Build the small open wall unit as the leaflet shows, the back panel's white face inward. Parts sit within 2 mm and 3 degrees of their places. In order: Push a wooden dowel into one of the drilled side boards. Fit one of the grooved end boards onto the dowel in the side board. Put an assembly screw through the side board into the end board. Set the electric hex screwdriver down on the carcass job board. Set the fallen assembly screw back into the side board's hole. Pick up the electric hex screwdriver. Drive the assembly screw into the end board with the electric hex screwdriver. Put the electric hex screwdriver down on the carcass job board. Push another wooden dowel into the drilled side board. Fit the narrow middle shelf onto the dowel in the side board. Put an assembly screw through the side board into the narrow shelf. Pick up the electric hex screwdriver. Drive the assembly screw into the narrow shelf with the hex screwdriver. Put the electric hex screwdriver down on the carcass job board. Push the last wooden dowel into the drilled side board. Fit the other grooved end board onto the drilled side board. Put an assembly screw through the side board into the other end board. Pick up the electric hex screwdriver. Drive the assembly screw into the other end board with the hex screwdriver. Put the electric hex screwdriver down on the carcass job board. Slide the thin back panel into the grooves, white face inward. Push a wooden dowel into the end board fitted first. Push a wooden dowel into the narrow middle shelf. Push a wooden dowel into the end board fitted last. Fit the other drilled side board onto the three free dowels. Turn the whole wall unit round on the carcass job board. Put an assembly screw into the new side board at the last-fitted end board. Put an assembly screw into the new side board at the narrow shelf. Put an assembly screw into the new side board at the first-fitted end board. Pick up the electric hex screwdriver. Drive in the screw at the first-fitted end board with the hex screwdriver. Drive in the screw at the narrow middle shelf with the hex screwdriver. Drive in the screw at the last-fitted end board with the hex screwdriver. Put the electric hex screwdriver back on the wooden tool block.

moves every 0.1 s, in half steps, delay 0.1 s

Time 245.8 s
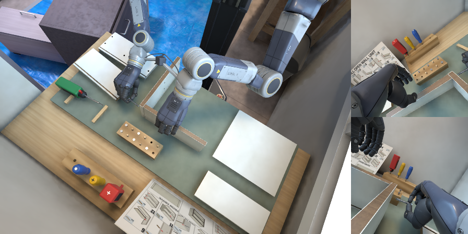C570 R465686333496582443454448428000t518536606i519552608m507544567r490542560l478541554e460648459 L501664306500600500555500583033t515477624i521429625m504429625r487429622l473426609e583649341

hold
hold
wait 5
R499500502
hold
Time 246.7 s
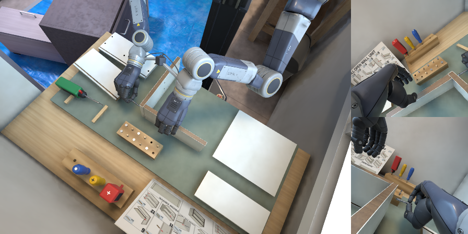C570 R465686333496582443454448428000t518536606i519552608m507544567r490542560l478541554e460648459 L501664306500600500555500583033t515477624i521429625m504429625r487429622l473426609e583649341

hold
hold
R499500502498498499500
R499500502497498496500
R500498500496498495500
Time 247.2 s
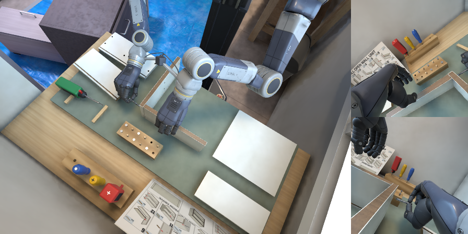C570 R465685332497582442455447428000t518536606i519552608m507544567r490542560l478541554e460648459 L501664306500600500555500583033t515477624i521429625m504429625r487429622l473426609e583649341

R501496498495498493500
R501496498497498494500
R502498501497498496500
hold
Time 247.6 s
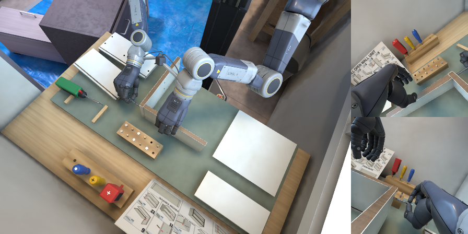C570 R466684331501580440453448429000t518536606i519552608m507544567r490542560l478541554e460648459 L501664306500600500555500583033t515477624i521429625m504429625r487429622l473426609e583649341

hold
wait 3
R499502502
R502502501
R504504500
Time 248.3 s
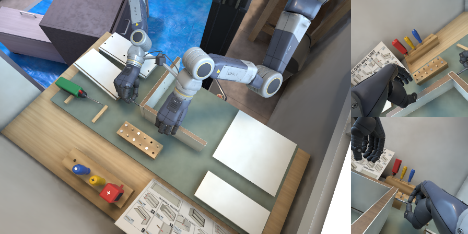C570 R466684331502580440453447429000t518536606i519552608m507544567r490542560l478541554e460648459 L501664306500600500555500583033t515477624i521429625m504429625r487429622l473426609e583649341

R504504500
R504502500
R507502499
R509502496
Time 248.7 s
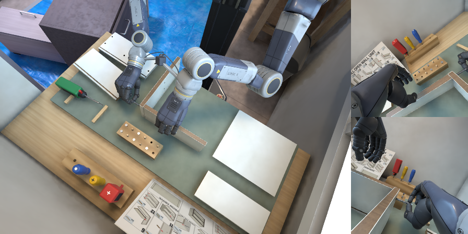C570 R468684330502580440453447429000t518536606i519552608m507544567r490542560l478541554e461649458 L501664306500600500555500583033t515477624i521429625m504429625r487429622l473426609e583649341

R509502496
R511502497
R511502497
R508502497
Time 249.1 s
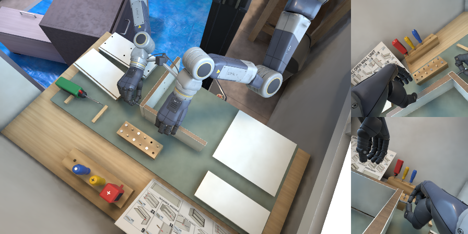C570 R470684329502580440453447429000t517536606i519552608m507544567r490542560l478541554e461650456 L501664306500600500555500583033t515477624i521429625m504429625r487429622l473426609e583649341

R505502498
hold
hold
hold
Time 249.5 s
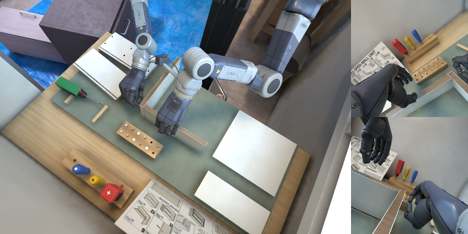C570 R471684328502580440453447429000t517536606i519552608m507544567r490542560l478541554e462651455 L501664306500600500555500583033t515477624i521429625m504429625r487429622l473426609e582649341

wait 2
Rt501502499i500498499
Rt500501500i500499500
Rt500499500i500501500
Rt500498500i500502500
Rt500496500i500504499
